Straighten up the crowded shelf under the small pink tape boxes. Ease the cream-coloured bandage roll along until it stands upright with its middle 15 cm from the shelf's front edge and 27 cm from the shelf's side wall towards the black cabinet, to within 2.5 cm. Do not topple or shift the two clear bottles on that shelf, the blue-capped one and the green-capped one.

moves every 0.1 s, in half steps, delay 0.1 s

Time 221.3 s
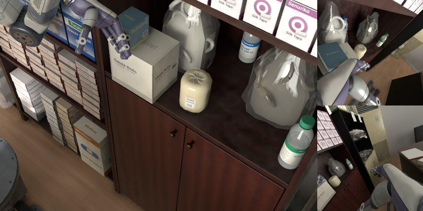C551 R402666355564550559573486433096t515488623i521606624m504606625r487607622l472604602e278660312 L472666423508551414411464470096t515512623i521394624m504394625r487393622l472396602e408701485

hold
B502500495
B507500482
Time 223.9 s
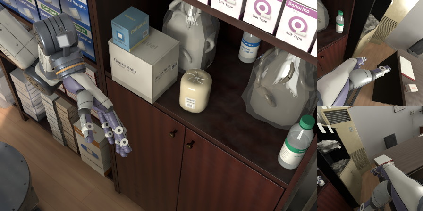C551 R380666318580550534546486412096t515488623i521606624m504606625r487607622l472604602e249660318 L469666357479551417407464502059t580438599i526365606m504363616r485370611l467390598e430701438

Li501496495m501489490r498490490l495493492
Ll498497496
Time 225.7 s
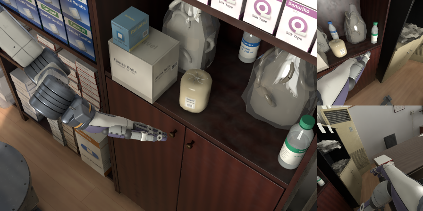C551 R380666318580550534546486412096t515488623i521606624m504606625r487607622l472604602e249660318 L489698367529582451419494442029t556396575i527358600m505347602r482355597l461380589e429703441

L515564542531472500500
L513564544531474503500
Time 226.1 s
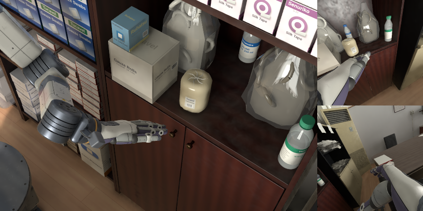C551 R380666318580550534546486412096t515488623i521606624m504606625r487607622l472604602e249660318 L492711377535590475430507428029t556396575i526358599m505347602r482355597l461380589e428703441

L509558550534476506500i500498497
L507554552532478507500i501498497
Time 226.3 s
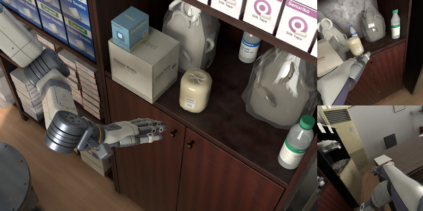C551 R380666318580550534546486412096t515488623i521606624m504606625r487607622l472604602e249660318 L493717382536593488436515424029t556396575i527357597m505347602r482355597l461380589e429703441

L508552553533478508500i500498497e497500490
L510546555533480508500i500498498e486506483
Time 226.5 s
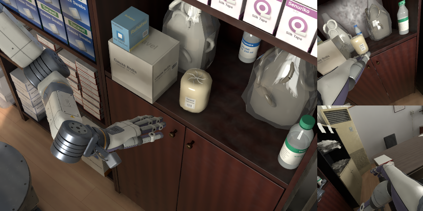C551 R380666318580550534546486412096t515488623i521606624m504606625r487607622l472604602e249660318 L494722388534594501442522422029t556396575i527358599m505347602r482355597l461380589e429702441

L511538553531484508500e479510478
L511530551528486508500i500498497e479510481
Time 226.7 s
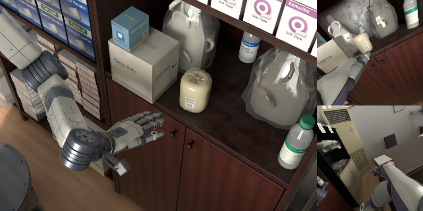C551 R380666318580550534546486412096t515488623i521606624m504606625r487607622l472604602e249660318 L495727393531594514446529421029t556396575i527357598m505347602r482355597l461380588e428703439

L513522546525488508500i500498497e486506483
L515514542521490506500i500499499e491504487
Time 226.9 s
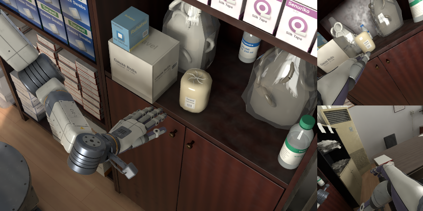C551 R380666318580550534546486412096t515488623i521606624m504606625r487607622l472604602e249660318 L496729399527593524449535421030t556396575i527356596m505347602r482355597l461380588e425704437

L514508535517494504500i500501501e491502489
L513504528513496502500e494502492
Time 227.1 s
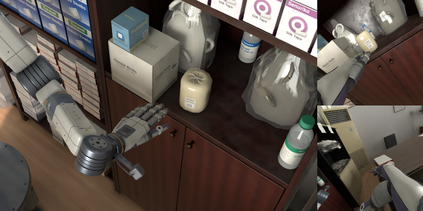C551 R380666318580550534546486412096t515488623i521606624m504606625r487607622l472604602e249660318 L497731403524592531451539422030t556396575i527355595m505347602r482355597l461380588e424704436

L511502519508498501500i500501501e495502494
L506500510
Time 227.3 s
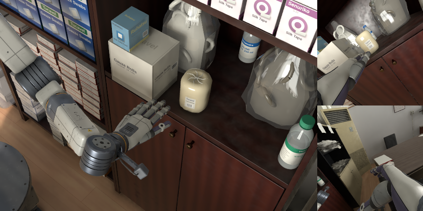C551 R380666318580550534546486412096t515488623i521606624m504606625r487607622l472604602e249659318 L499731406523591535451542423029t556396575i526357597m505347602r482355597l461380588e424704435

hold
L500500500500500500500
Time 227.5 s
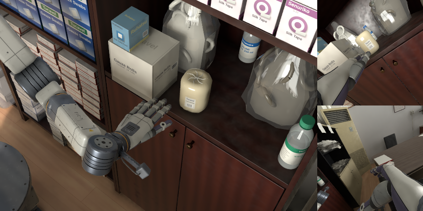C551 R380666318580550534546486412096t515488623i521606624m504606625r487607622l472604602e249660318 L499731407523591536451542424030t556396575i527356596m505347602r482355597l461379588e423705435

L500500500
hold
L504500502
L510500505e498500494
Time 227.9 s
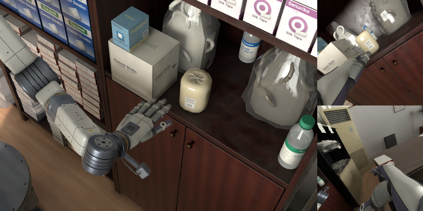C551 R380666318580550534546486412096t515488623i521606624m504606625r487607622l472604602e249660318 L499731407523591536451542424030t556396575i527356596m505347602r482355597l461379588e423705435

L518498509e497498490
L529498512e497496484
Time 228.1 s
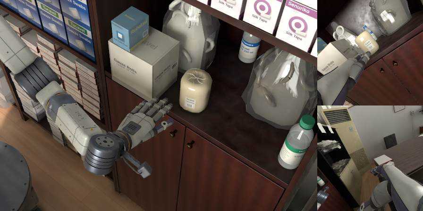C551 R380666318580550534546486412096t515488623i521606624m504606625r487607622l472604602e249660318 L500731407523591536451542424030t556396575i527356596m505347602r482355597l461379588e423705435

L534498516500498500500e501494483
L536500514e504494483
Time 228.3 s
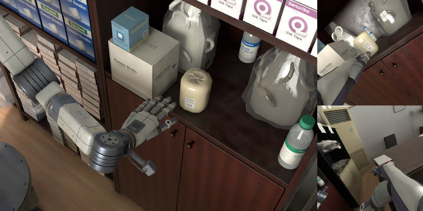C551 R380666318580550534546486412096t515488623i521606624m504606625r487607622l472604602e249659318 L503730409523591536451542423030t556396575i527356596m505347602r482355597l461379588e423704433

L532502513
L529500509
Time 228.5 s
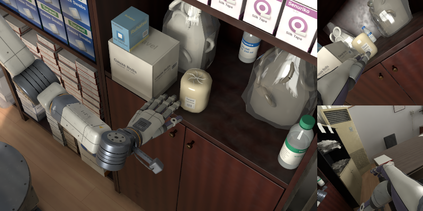C551 R380666318580550534546486412096t515488623i521606624m504606625r487607622l472604602e249660318 L507731410522591536452542423030t556396575i527356596m505347602r482355597l461379588e423704431

L530498511500500500500
L533500511
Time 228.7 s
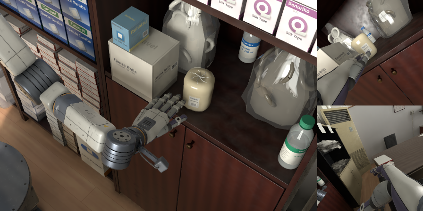C551 R380666318580550534546486412096t515488623i521606624m504606625r487607622l472604602e249660318 L509731411522591536452542423030t556396575i527356596m505347602r482355597l461379588e425703431

L536500511
L536500511
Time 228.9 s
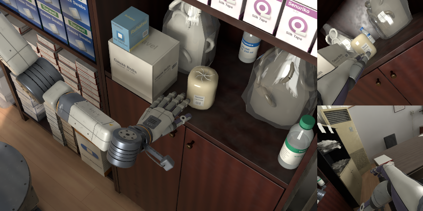C551 R380666318580550534546486412096t515488623i521606624m504606625r487607622l472604602e249660318 L513731412522591536452542423030t556396575i527356596m505347602r482355597l461379588e427701431

L536500511
L537500513
